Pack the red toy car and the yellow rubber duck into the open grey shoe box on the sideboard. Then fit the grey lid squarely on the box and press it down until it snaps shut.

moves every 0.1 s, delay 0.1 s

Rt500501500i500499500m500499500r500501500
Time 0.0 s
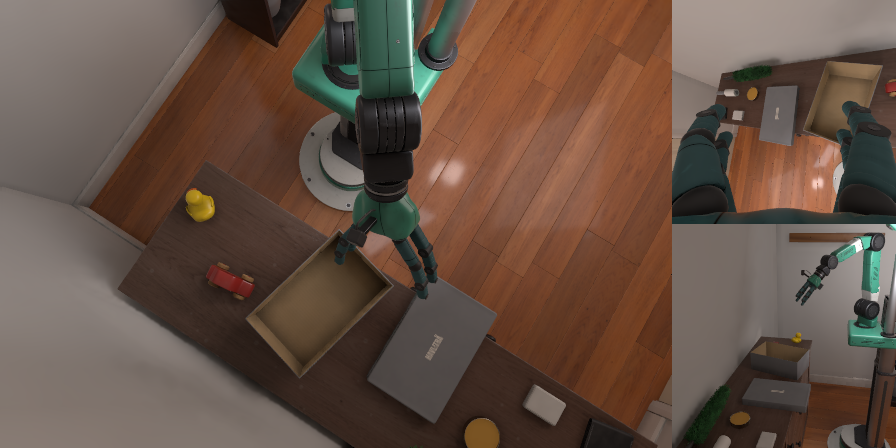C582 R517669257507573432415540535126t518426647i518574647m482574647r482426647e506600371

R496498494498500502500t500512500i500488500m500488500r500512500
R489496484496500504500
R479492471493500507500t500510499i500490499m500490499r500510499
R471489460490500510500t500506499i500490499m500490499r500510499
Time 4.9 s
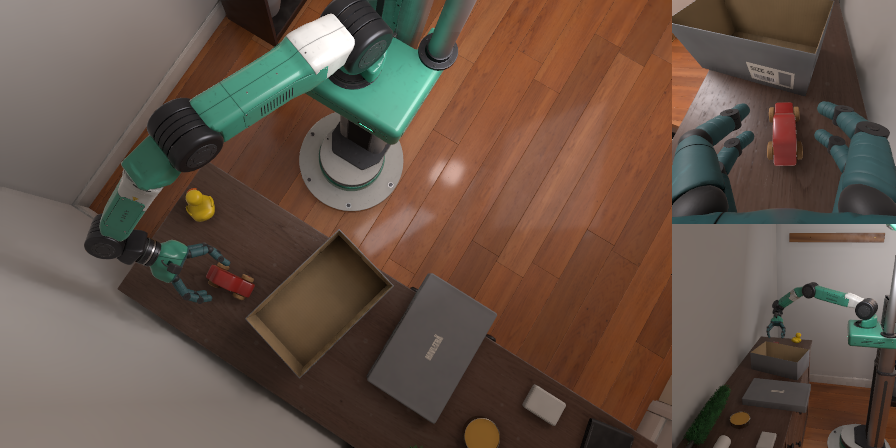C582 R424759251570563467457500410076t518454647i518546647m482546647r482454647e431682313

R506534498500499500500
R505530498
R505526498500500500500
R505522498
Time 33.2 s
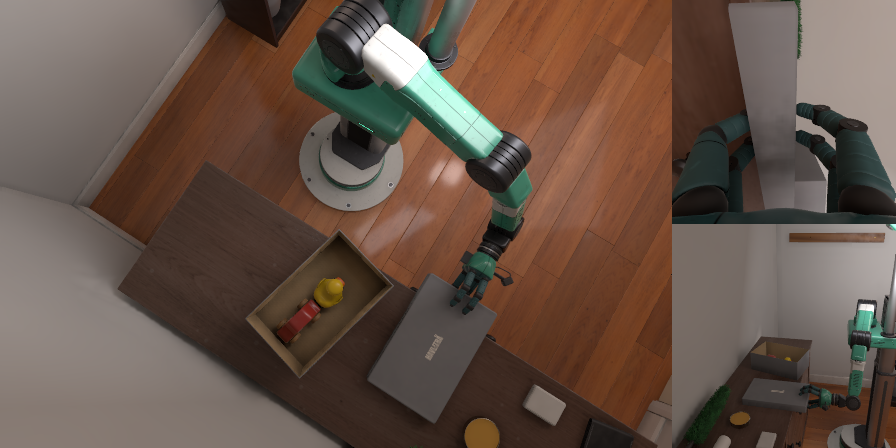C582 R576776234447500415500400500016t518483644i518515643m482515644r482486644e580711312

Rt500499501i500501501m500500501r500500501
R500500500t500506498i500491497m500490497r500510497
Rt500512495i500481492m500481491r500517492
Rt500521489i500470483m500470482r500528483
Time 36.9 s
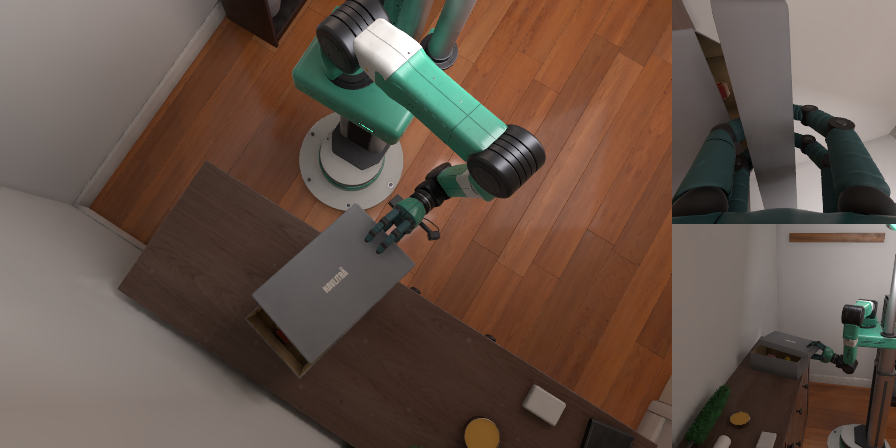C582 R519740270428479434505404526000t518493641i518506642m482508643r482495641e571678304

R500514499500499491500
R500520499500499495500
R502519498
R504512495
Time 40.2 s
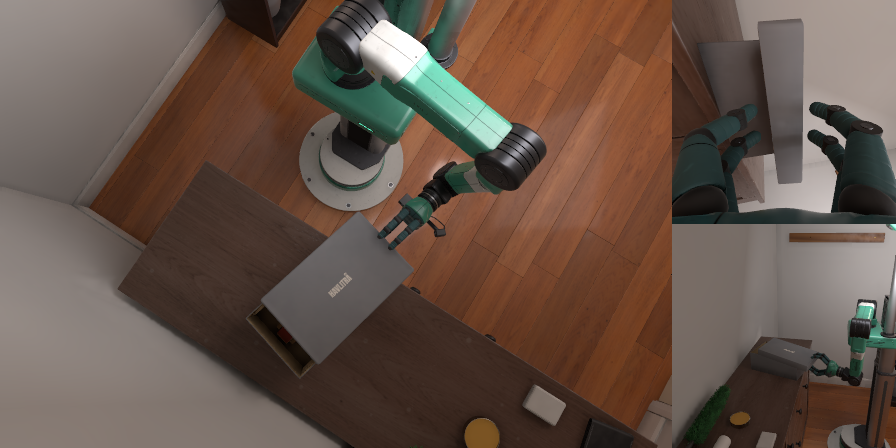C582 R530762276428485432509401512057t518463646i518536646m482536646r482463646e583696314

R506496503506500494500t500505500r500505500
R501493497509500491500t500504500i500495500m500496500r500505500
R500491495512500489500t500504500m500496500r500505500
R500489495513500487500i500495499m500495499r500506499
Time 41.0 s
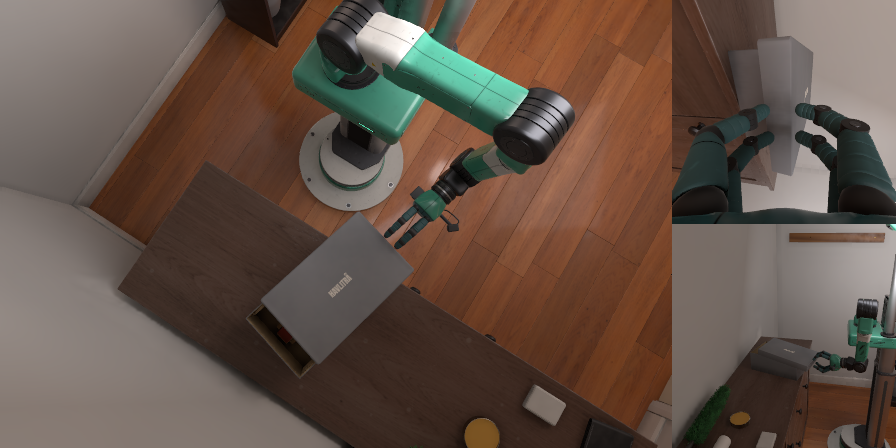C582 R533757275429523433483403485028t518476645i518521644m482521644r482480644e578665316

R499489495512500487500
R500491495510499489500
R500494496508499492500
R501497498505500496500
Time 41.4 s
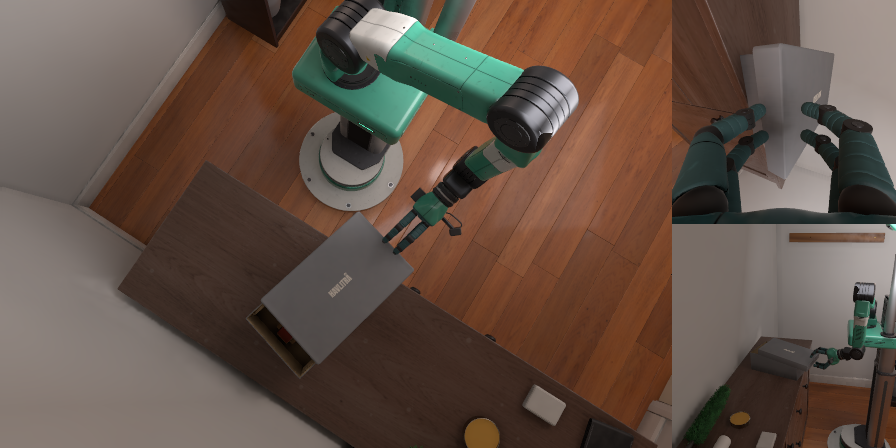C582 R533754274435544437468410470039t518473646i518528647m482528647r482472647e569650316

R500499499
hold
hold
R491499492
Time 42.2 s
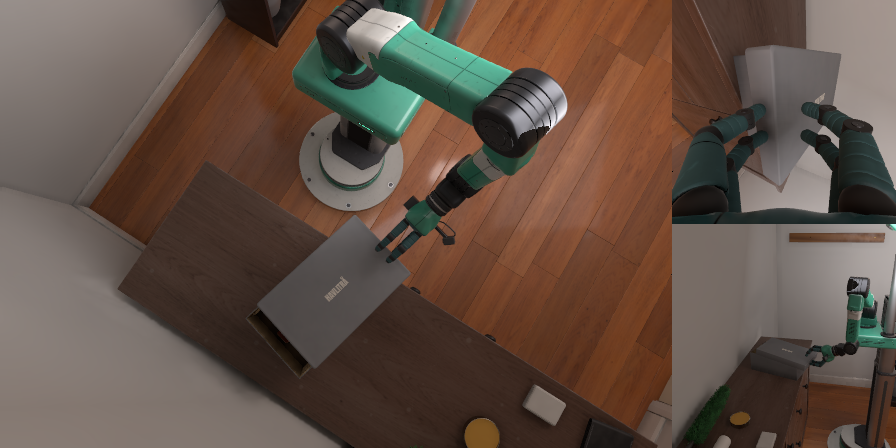C582 R526753267436547439466412467039t518473646i518528647m482528647r482472647e561648310

R484498485
R487498488
R490499491
R493499494
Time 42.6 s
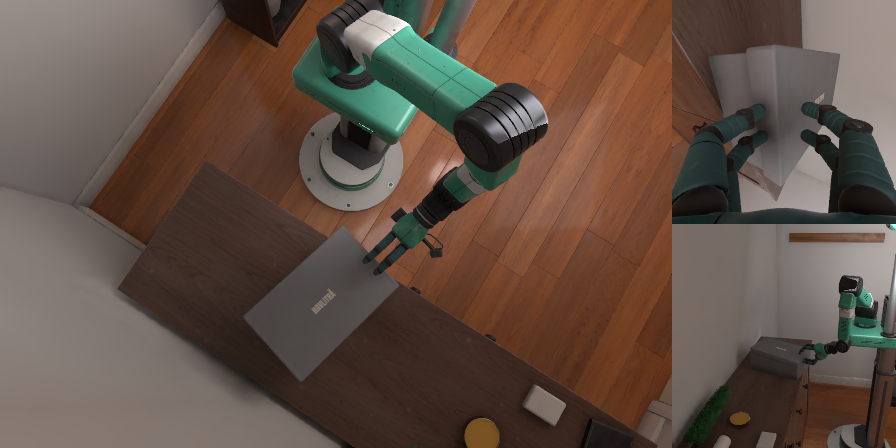C582 R520752261436547439466412468039t518472647i518528647m482528647r482472647e555648306

hold
hold
hold
R504487504501500499500
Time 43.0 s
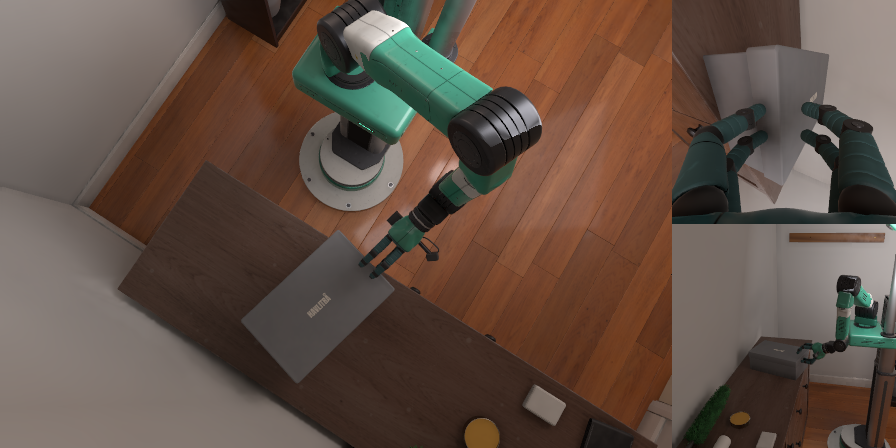C582 R519752260436547439466412468039t518472647i518528647m482528647r482471647e554648305

R506474506503500497500t500505500i500495500m500495500r500506500
R494468496505500494500
R475475482507500492500t500505500i500495500m500495500r500505500
R458486468508500492500t500505500i500495500m500495500r500505500
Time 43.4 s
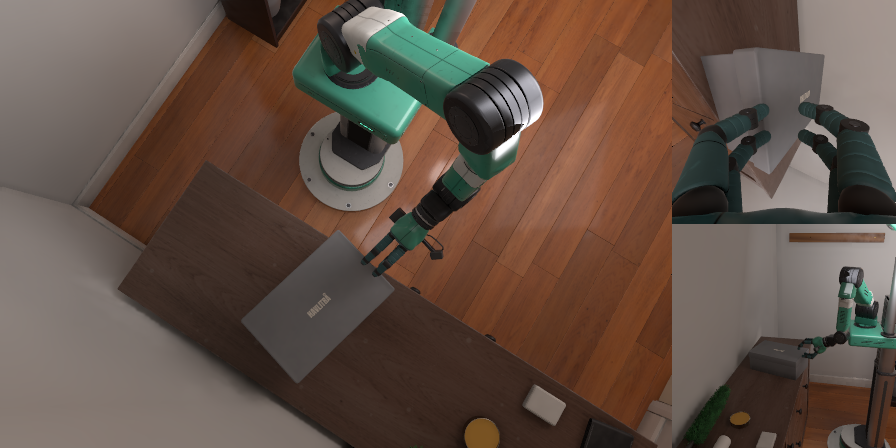C582 R517742258439554442461416462029t518477646i518523647m482524647r482477647e545635310

R452495464507500492500t500505500i500495500m500495500r500505500
R450500463507500493500t500505500i500495500m500495500r500505500
R451501463507500493500t500505500i500495500m500495500r500505500
R453502464506500493500t500505500i500495500m500495500r500505500
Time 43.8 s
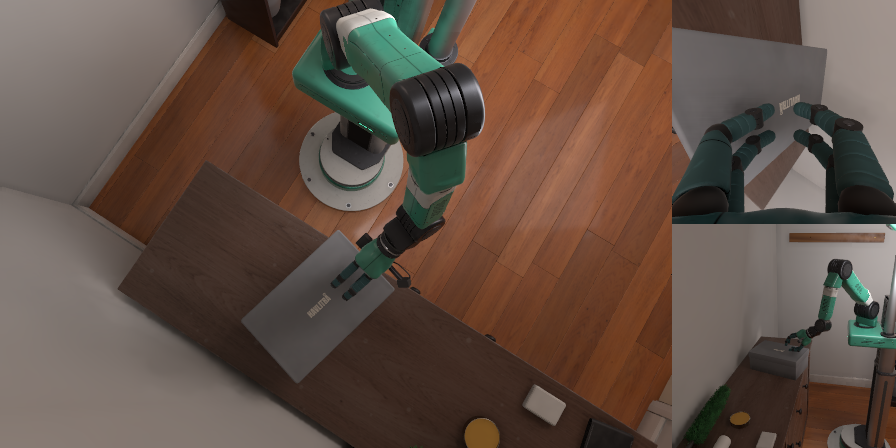C582 R498742244445566448453425454017t518484646i518517647m482518647r482482647e525631305

R458504468505500494500t500505500i500495500m500495500r500505500
R472512479503499496500t500505500i500495500m500495500r500506500
R485518488502499498500t500505500i500494500m500495500r500506500
R495518496501500499500t500505500i500494500m500494500r500506500
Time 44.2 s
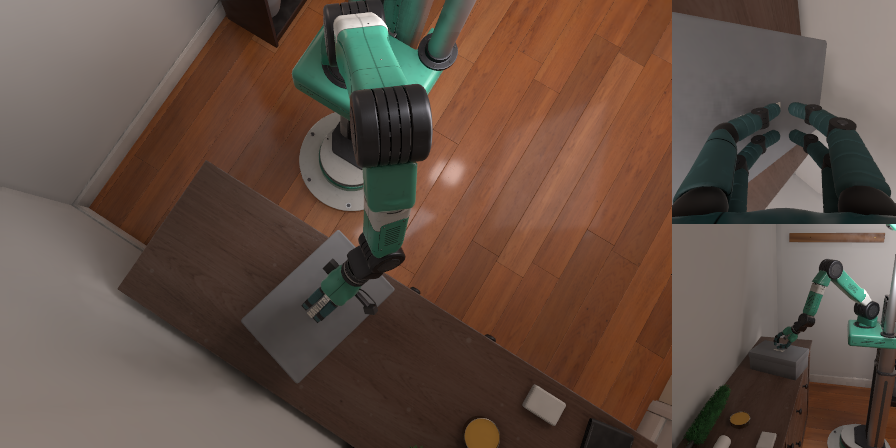C582 R486746235450572452448430450005t518490646i518511647m482512647r482489647e514634300

R498513499t500505500i500494500m500494500r500506500
R500510500i500495500m500494500r500505500
R501509500t501503498i500494497m500494497r500506497
R501510500t501513494i500481490m500481490r500517491
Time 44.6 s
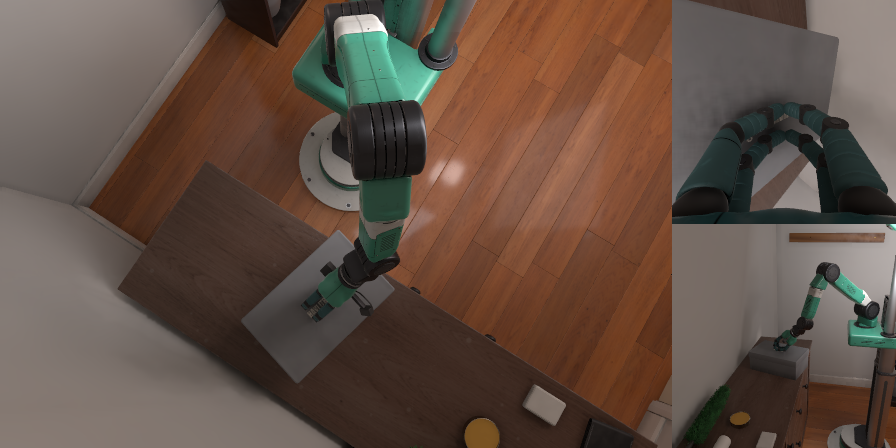C582 R486750235449572452448431450000t518494647i518507647m482508648r482496646e514637298

R500512499t500514493i500479489m500478489r500518490
Rt500522487i500467479m500466478r500528481
Rt500526483i500461472m500459471r500532475
Rr500530477
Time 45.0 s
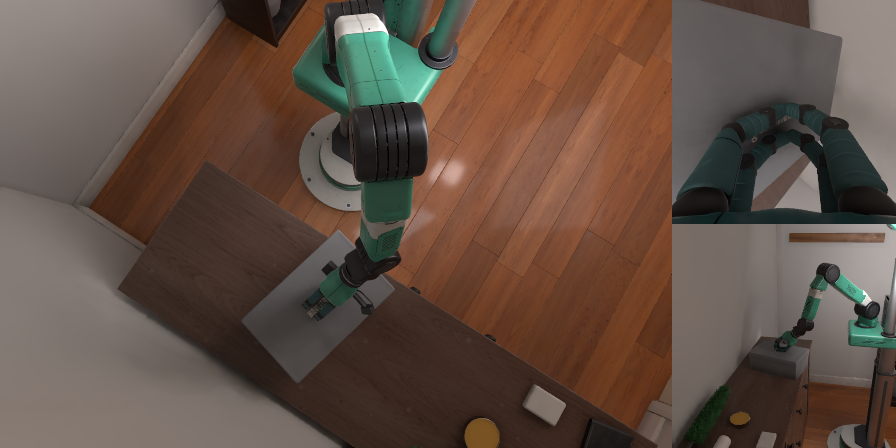C582 R486751235450572453448431450000t518498645i518507647m482510648r482502643e514638297

Rt500524484
hold
R498501497
R498489497
R500473499t500519488i500466477m500464476r500524483
R505457504t500498497i500490492m500487491r500501497
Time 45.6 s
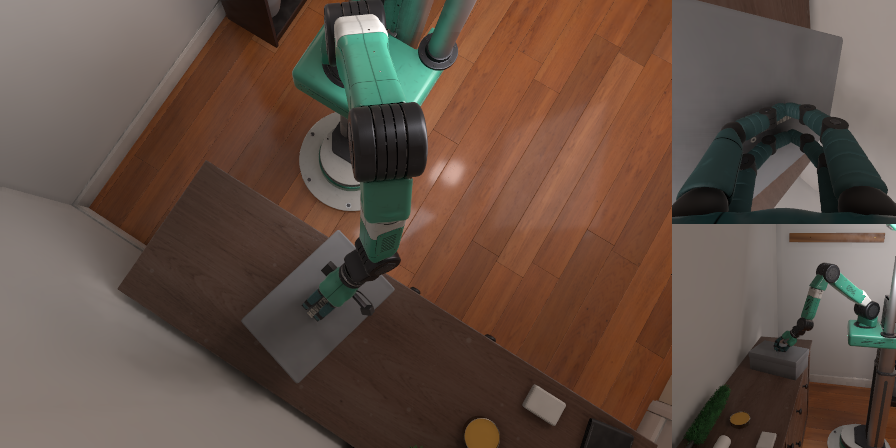C582 R486747235450572453448431450000t518497645i518507647m482509648r482501643e514635300

R509449509t500478502i500520500m500517499r500472504
R511449511t500467502i500532501m500529500r500466504
R510455510t500472502m500528501r500467503
R509463508
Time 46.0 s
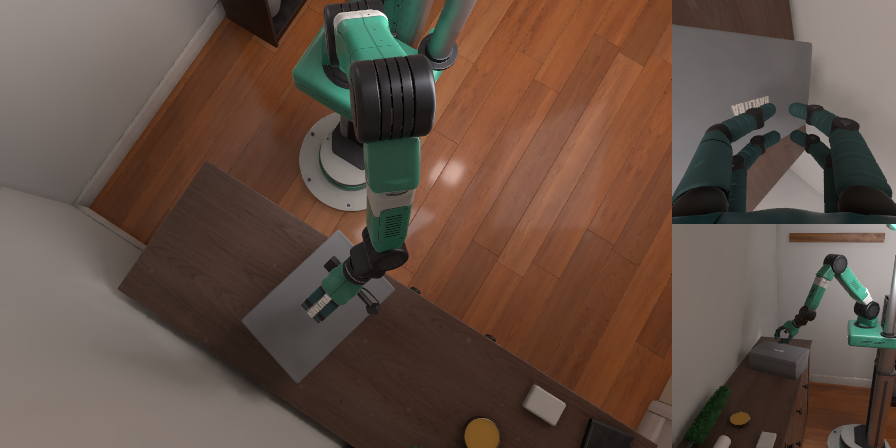C582 R489730238450572452448431450040t518471647i518527647m482527647r482475647e515622313

R506476506i500507500
R503488502r500497500
Rm500501500
hold
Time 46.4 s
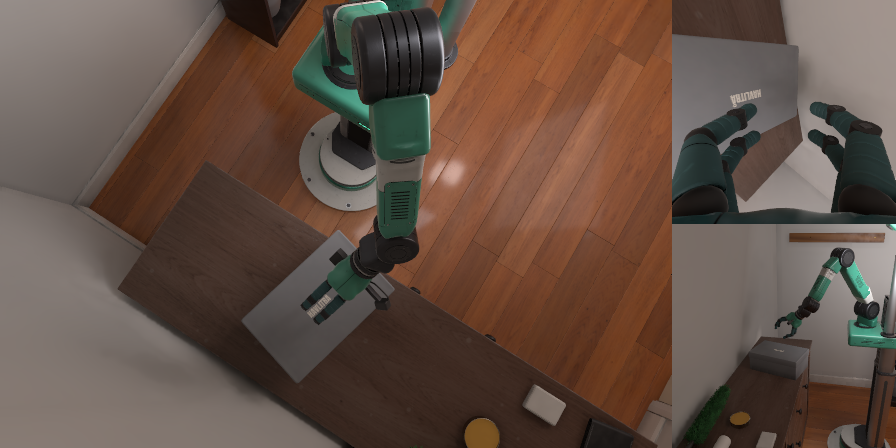C582 R491721240450572452448431450059t518462647i518538647m482538646r482462647e515618318

hold
hold
hold
hold
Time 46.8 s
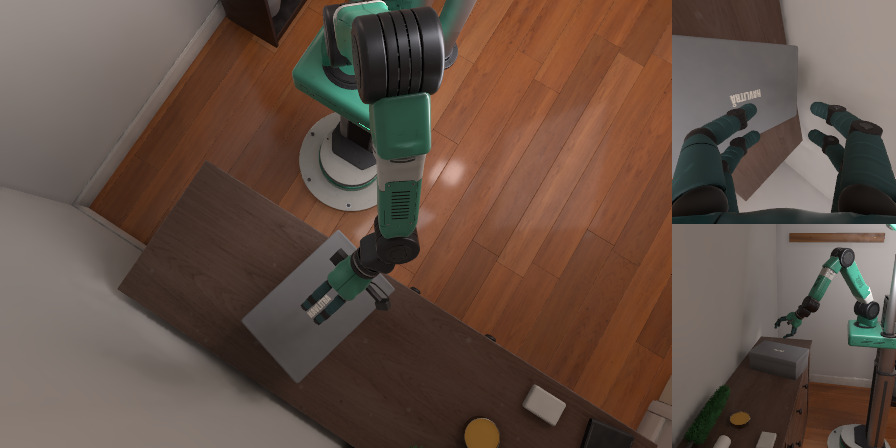C582 R491721240450572452448431450059t518462647i518538647m482538646r482462647e515618318

hold
hold
hold
hold
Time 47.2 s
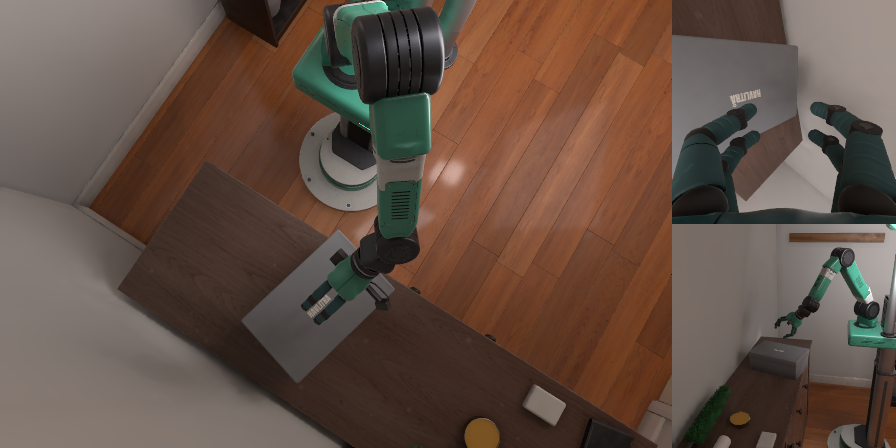C582 R491721240450572452448431450059t518462647i518538647m482538646r482462647e515618318

done
